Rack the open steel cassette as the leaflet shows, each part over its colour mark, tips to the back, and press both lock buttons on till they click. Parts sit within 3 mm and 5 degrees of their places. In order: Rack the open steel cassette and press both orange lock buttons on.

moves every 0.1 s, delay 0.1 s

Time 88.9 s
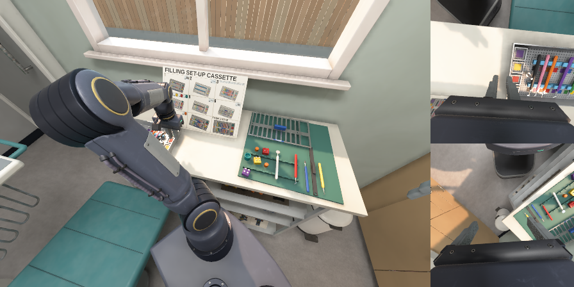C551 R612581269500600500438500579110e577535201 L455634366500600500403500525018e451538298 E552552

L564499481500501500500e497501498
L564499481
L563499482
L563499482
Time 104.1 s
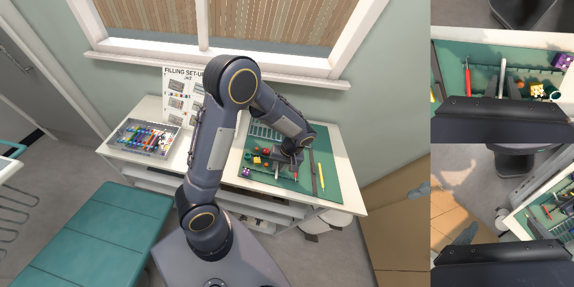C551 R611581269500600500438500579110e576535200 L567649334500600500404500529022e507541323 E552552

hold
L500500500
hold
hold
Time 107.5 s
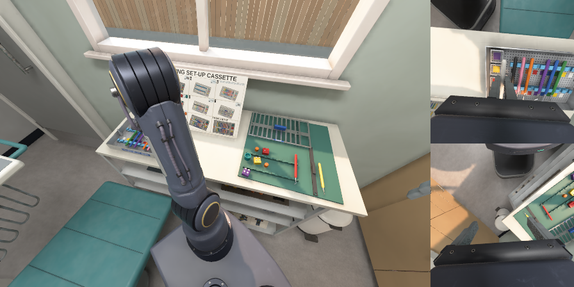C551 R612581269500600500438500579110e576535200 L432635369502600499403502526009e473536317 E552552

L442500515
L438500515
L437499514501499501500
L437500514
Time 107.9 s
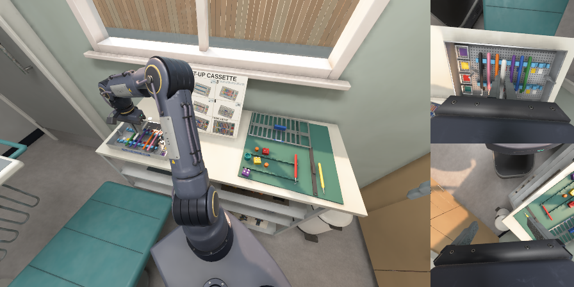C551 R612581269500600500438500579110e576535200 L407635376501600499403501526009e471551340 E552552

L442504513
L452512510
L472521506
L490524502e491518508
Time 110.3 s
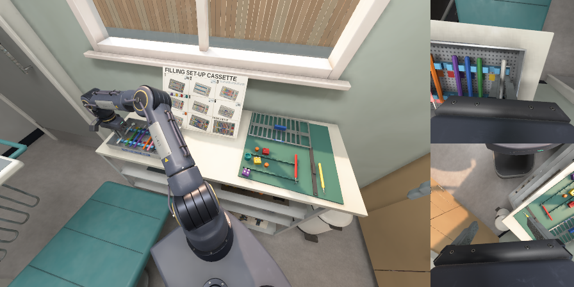C551 R612581269500600500438500579110e577535200 L380652383500600500403500525009e450576353 E552552

hold
hold
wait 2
L500490499
L502478498
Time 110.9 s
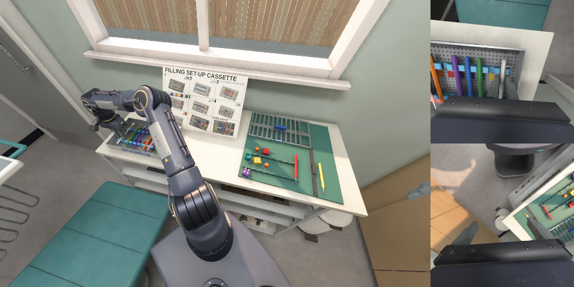C551 R612581269500600500438500579110e577535200 L380652383500600500403500525014e450576353 E552552

L508463497
L518455495
L536467491e533465489
L554483487500500499503e544459484
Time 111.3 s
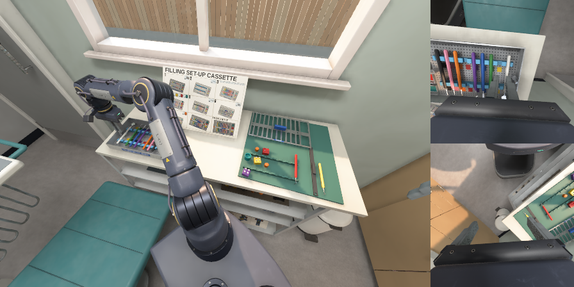C551 R612581269500600500438500579110e577535200 L386636381499600500403499525014e454567349 E552552

L563494485e545457475
L563498484
L562500484
L560500484e510464446
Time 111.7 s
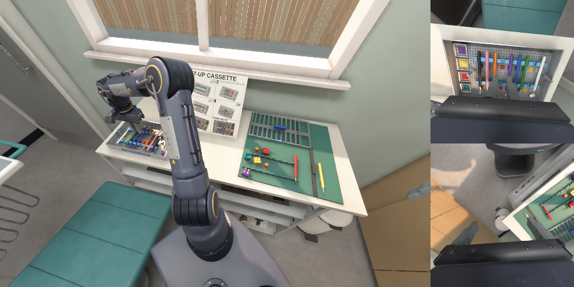C551 R612581269500600500438500579110e576535200 L412634375500600501403500525017e472549338 E552552

L563501484e487467432
L563500484
L564499484
L564499484
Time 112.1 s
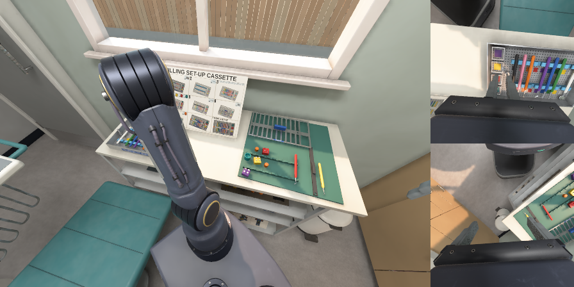C551 R612581269500600500438500579110e576535201 L440634369500600501403500525017e468535311 E552552

L562499485499500500500
L563499485
L562500485
L563500484
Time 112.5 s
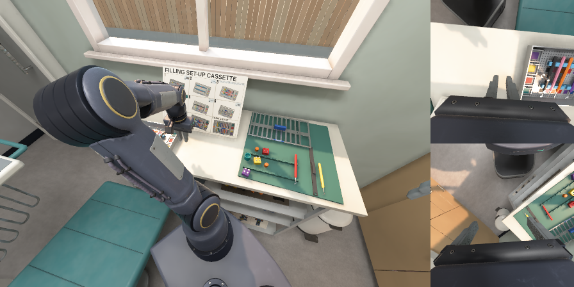C551 R612581269500600500438500579110e576535201 L468634362500600500403500526017e456535296 E552552

L563500484500500499500
L564500484
L563500485
L563500485
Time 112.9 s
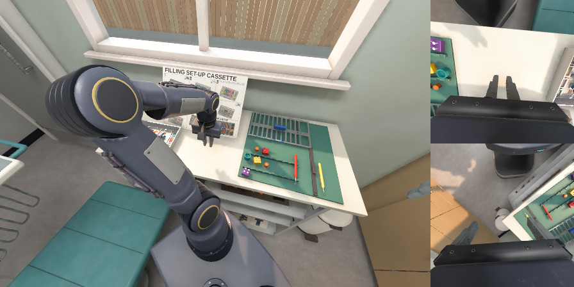C551 R612581269500600500438500579110e576535201 L495634356500600501403500526017e457536299 E552552

L564500485
L563500485
L565500484499501499500
L564500485
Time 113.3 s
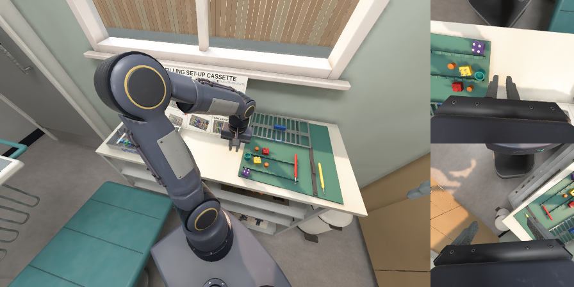C551 R612581269500600500438500579110e576535200 L523634349500600500403500526017e466535309 E552552

L564500485
L564500485
L563500485
L564500484
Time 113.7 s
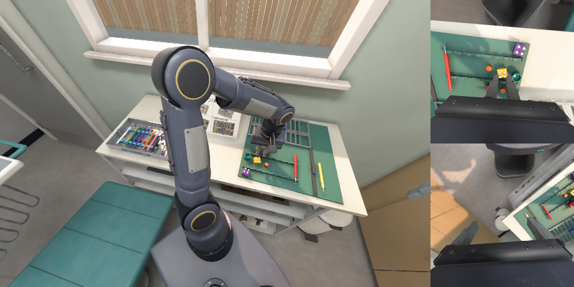C551 R612581269500600500438500579110e576535200 L551634343500600500404500527017e485536318 E552552

L563500485
L564500485
L563501485
L562501485
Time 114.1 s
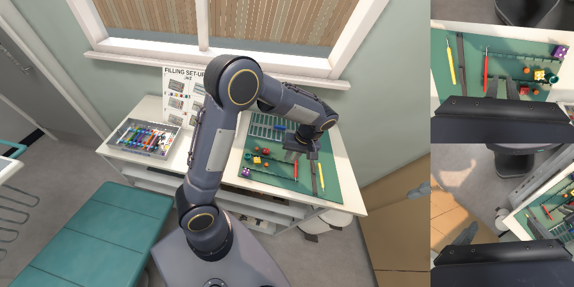C551 R611581269500600500438500579110e576535200 L578634336500600500404500527017e507540321 E552552

L562503486
L560506486501501500500
L549511489
L537514491500500499500
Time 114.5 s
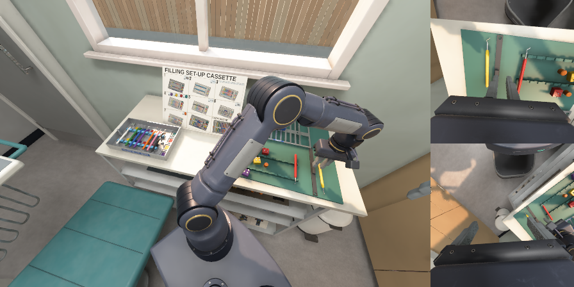C551 R611581269500600500438500579110e576535200 L605636329499600500404499527017e530550319 E552552

L522514496
L510512498
L502507500
hold
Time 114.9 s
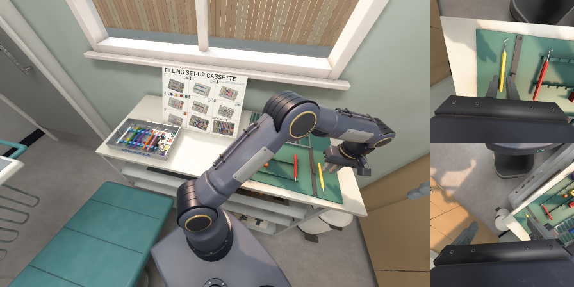C551 R611581269500600500438500579110e576535200 L614642327500600500404500527017e540558318 E552552

hold
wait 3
L499500501
hold
hold
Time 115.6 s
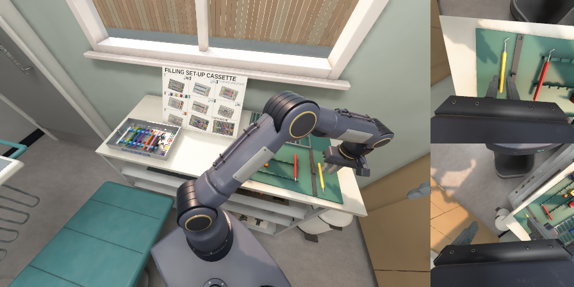C551 R611581269500600500438500579110e576535200 L614643328500600500404500527017e540558318 E552552

L498499500
hold
L499500500
L499505499
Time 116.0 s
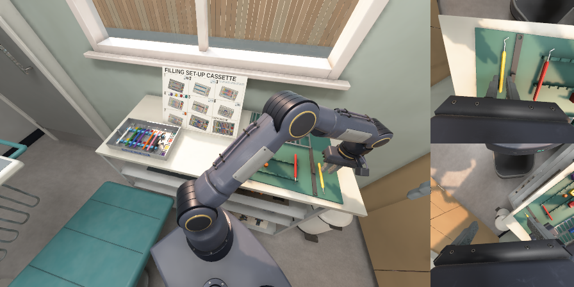C551 R611581269500600500438500579110e576535200 L614643328500600500404500527017e540558318 E552552

L499511499
L499517500
L499519500
L499516500
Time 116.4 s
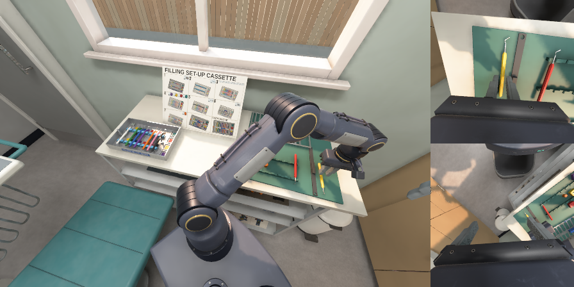C551 R611581269500600500438500579110e576535200 L614649328500600500404500527017e541560318 E552552

L499510500500500500490
L499505500
hold
hold
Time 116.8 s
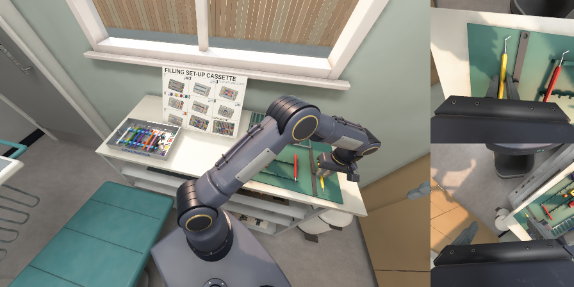C551 R611581269500600500438500579110e576535200 L614653328500600500404500527015e543561319 E552552

L499499499
hold
L499499500500501500497
L499499500
hold
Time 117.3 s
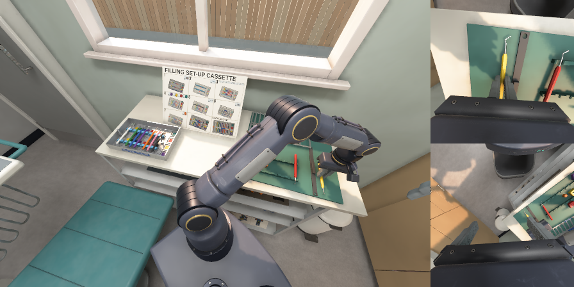C551 R611581269500600500438500579110e576535200 L614653328500600500404500528009e543561319 E552552

hold
L499490500
L498478500500499499500
L490464502500496499500
L478457505500491500500
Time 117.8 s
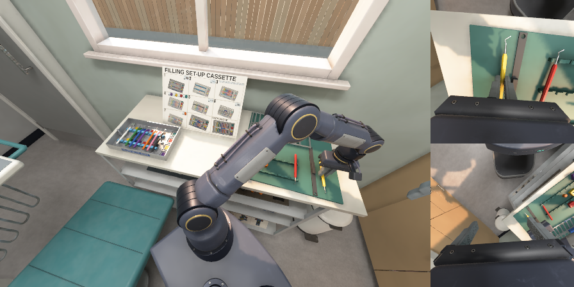C551 R611581269500600500438500579110e576535200 L613648328500600500404500527009e541560318 E552552

L459467510500484500500
L444485513500478501500
L436494516500475501500
L435498516500475500500
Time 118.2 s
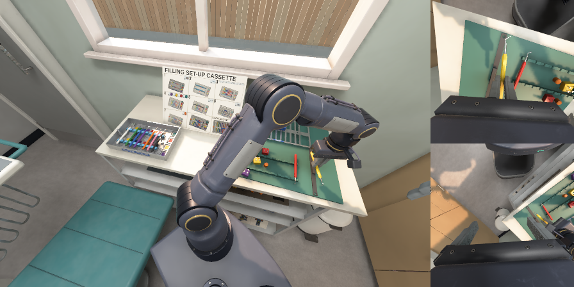C551 R611581269500600500438500579110e576535200 L597636332500600500400500505009e526547318 E552552

L435499516500475500500
L435499516500474501500
L436499515500474501500
L436499515500475500500
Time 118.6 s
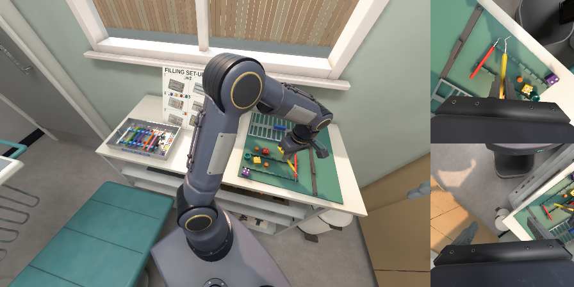C551 R611581269500600500438500579110e576535200 L569635339500600500406501467009e504538317 E552552

L435499516500475500500
L435499516500474501500
L436499515500475501500
L436499516500475501500
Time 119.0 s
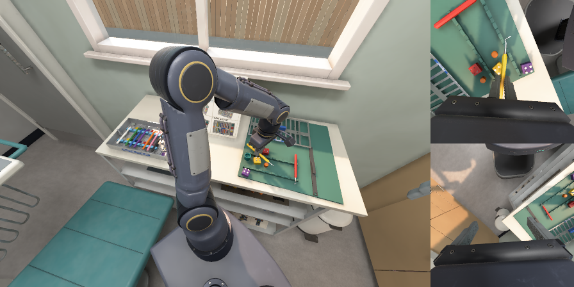C551 R612581269500600500438500579110e576535200 L542635346501600500426501433009e483534314 E552552

L437499516500475501500
L437499515500475501500
L436499515500475501500
L435499516500474501500
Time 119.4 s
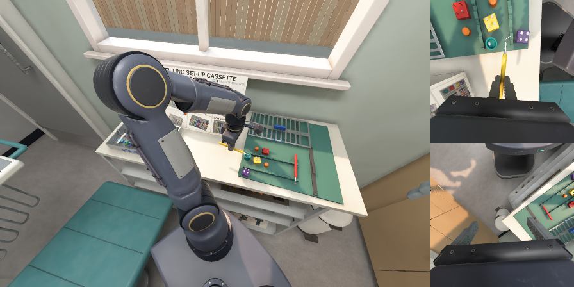C551 R612581269500600500438500579110e576535200 L514635353501600500456500410009e464535308 E552552

L436499516500475501500
L437498516501475501500
L436498517501475501500
L436499516500475501500
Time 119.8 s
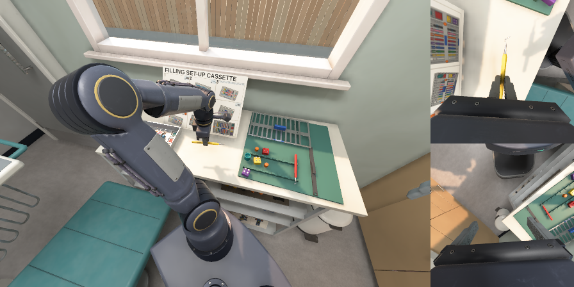C551 R612581269500600500438500579110e576535200 L486635360500600500494500400009e455536300 E552552

L435499517500474501500
L437499516500475501500
L436499516500475501500
L435499516500475501500
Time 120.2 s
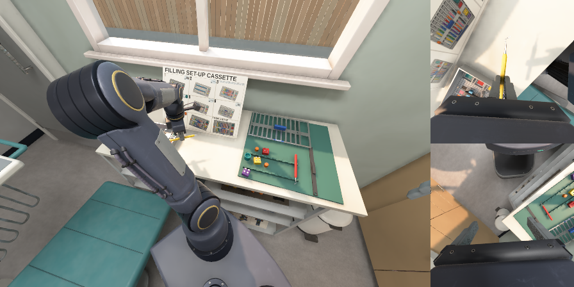C551 R612581269500600500438500579110e576535200 L458635367500600499532499405009e459535301 E552552

L438498515501476501500e549507556
L442498515501477501500
L442498515501477501500
L441500515501477500500
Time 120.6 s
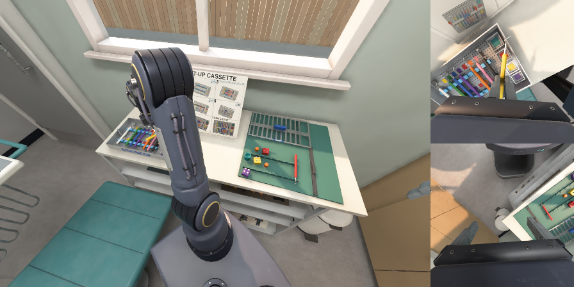C551 R612581269500600500438500579110e576535200 L431634374500600499565500424009e477538324 E552552

L439500514501476500500
L437500514500475501500
L439502514500476501500
L444506513501478500500
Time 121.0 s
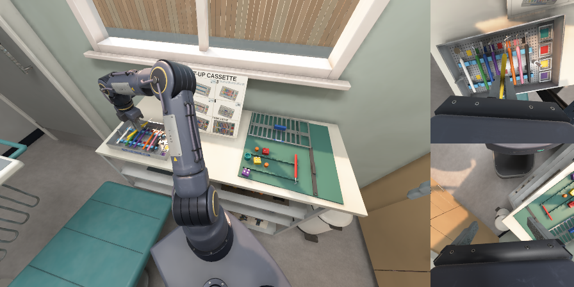C551 R612581269500600500438500579110e576535200 L404634381500600499588500452009e471556346 E552552

L459514509501483500500
L479523504501491501500
L494523501501497501500
L499516499
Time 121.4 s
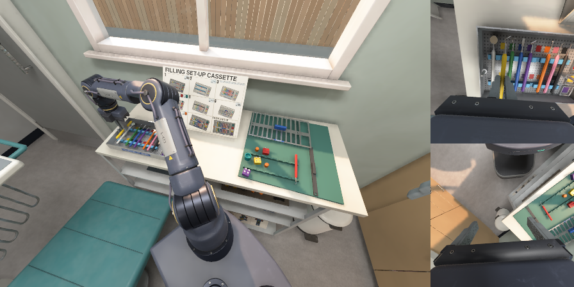C551 R612581269500600500438500579110e577535200 L387641386500600499597500474009e457571353 E552552

L500508499
hold
hold
L500499499
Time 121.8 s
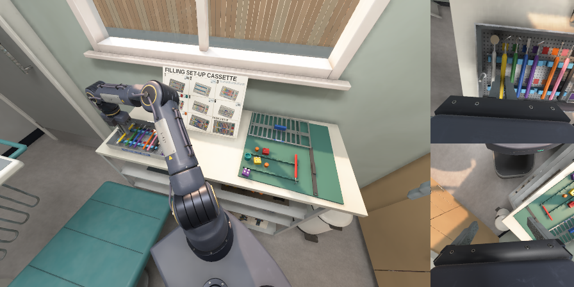C551 R612581269500600500438500579110e577535200 L386646386500600500597500475009e457573354 E552552

hold
hold
L501499498
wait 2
L500499498
hold
L500500499
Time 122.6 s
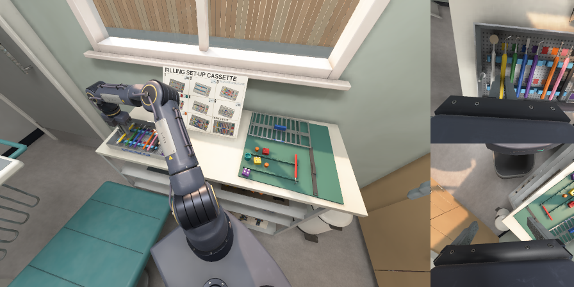C551 R612581269500600500438500579110e577535200 L387646385500600500597500475009e457572354 E552552

L500507499
L500513499
L500512499
L500508499500500500505
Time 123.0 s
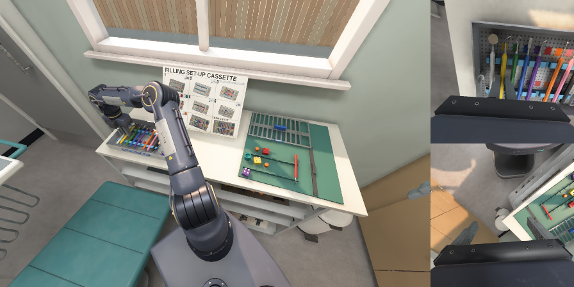C551 R612581269500600500438500579110e577535200 L387650385500600500597500475009e457573355 E552552

L500504499
hold
hold
hold
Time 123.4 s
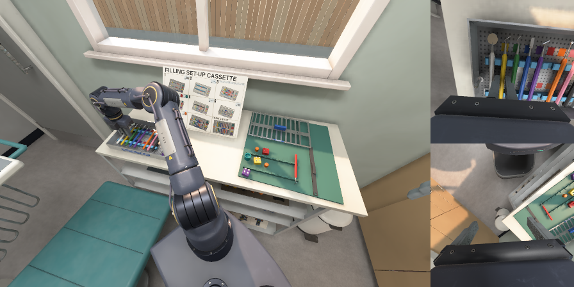C551 R612581269500600500438500579110e577535200 L387652386500600500597500475014e456575355 E552552

hold
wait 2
L500490499
L501478498
L507464497500503500500
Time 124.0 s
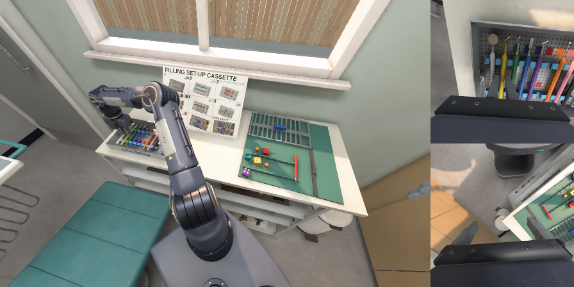C551 R612581269500600500438500579110e577535200 L387649385500600500597500475014e457574355 E552552

L517456495500508500500
L536467491500516500500e532464485
L553483486500524500508
L562494485500528500500
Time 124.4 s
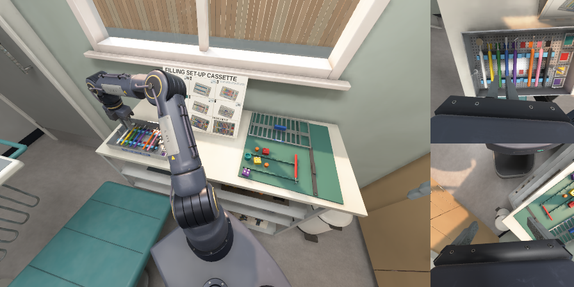C551 R612581269500600500438500579110e577535200 L398635383499600500591501459014e464562350 E552552

L563498484499528500500
L561500484499528500500
L560501484499527500500e504466445
L559500484499527500500e482471438
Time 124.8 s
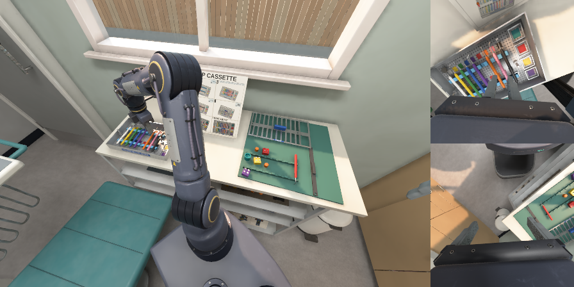C551 R612581269500600500438500579110e576535200 L425634376499600500565501424022e478543332 E552552

L558499485499527500500e461481437
L561500485499528500500e450493444
L561500485500528500500e458502461
L561500485500528500500e473505478
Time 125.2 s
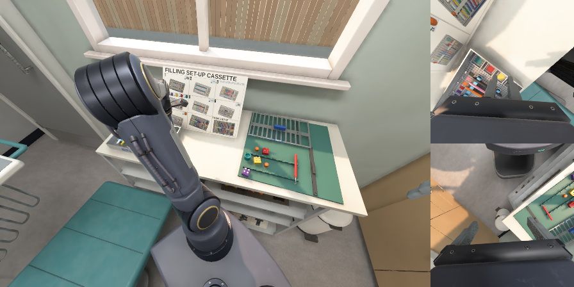C551 R612581269500600500438500579110e577535201 L452634370498600500529500404022e463535306 E552552

L561499484499528500500e484504489
L562499484499528500500
L562499485500528500500
L561500485500528500500
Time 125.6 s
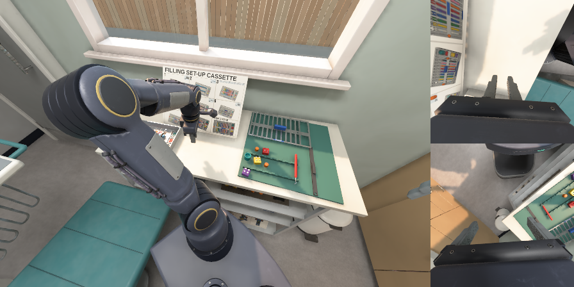C551 R612581269500600500438500579110e576535201 L479634364497600501487500401022e455536300 E552552

L563500484500529500500
L561500485500528499500
L563500484499528499500
L562500485499528500500
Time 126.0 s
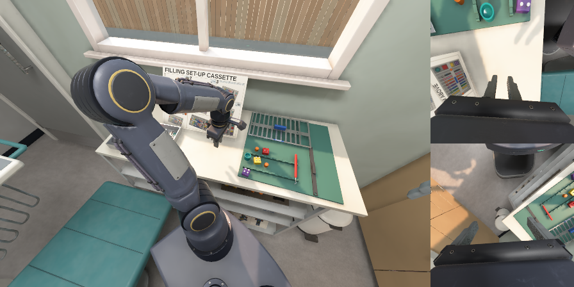C551 R612581269500600500438500579110e576535200 L506634357497600502446500416022e460536306 E552552

L563500485500528500500
L562500485500528499500
L563499485500529499500
L561499486500528499500
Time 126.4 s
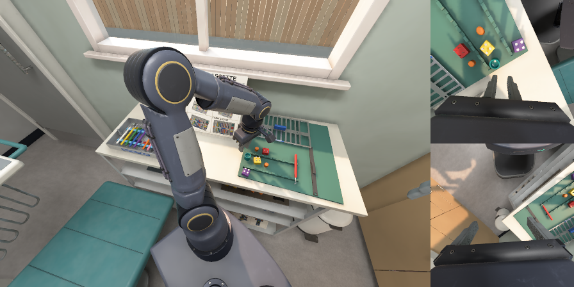C551 R612581269500600500438500579110e576535200 L533634351498600503416500446022e476534313 E552552

L562500485500528499500
L562501485500528499500
L562501486501528499500
L559502486501527500500
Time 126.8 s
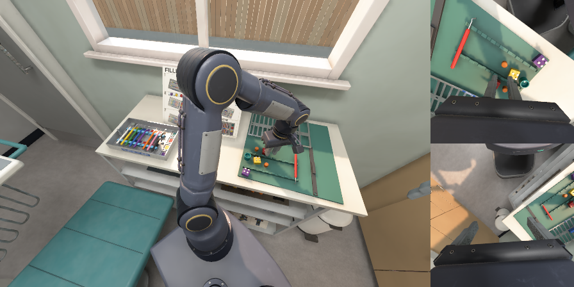C551 R612581269500600500438500579110e576535200 L561635344499600504401500487022e496536316 E552552

L557505486500526500500
L549510489500522499500
L537514492500517499500
L522514495500510499500
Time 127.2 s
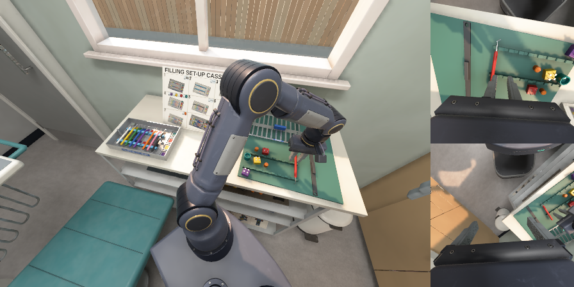C551 R611581269500600500438500579110e576535200 L584638338500600504403499523022e515542318 E552552

L510512498500505499500
L503507500
hold
hold
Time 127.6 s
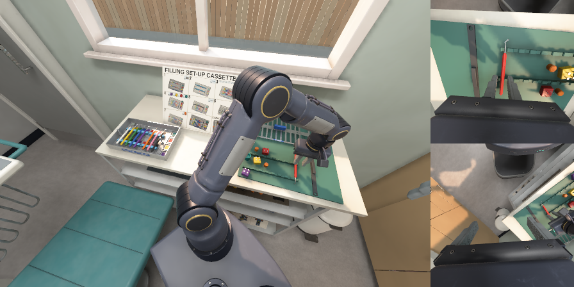C551 R611581269500600500438500579110e576535200 L589643337501600504405500531022e522545319 E552552

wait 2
L499500500
hold
L498499501
hold
L499499500
hold
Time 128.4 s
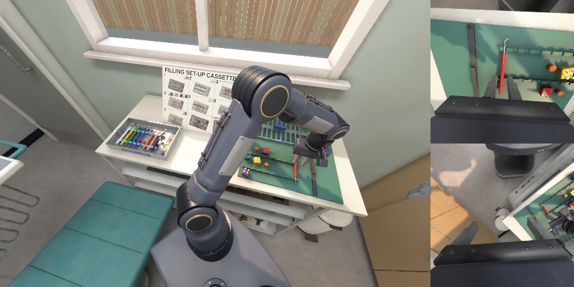C551 R611581269500600500438500579110e576535200 L589642338501600504405500530022e521545319 E552552

L499500499
L499507499
L499517499
L499520499
L499515500500500500485
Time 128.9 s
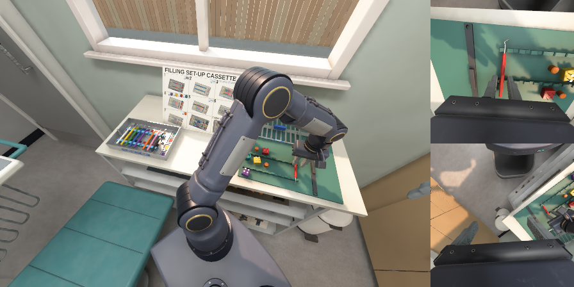C551 R611581269500600500438500579110e576535200 L589646338501600504405500530022e523546320 E552552

L499509500
L499503500
hold
hold
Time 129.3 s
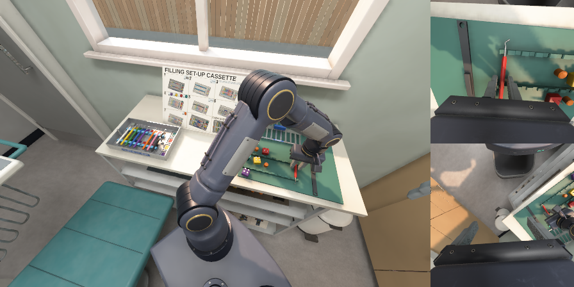C551 R611581269500600500438500579110e576535200 L588651337501600504405500530021e525548320 E552552

hold
hold
L499500500501500500497
hold
hold
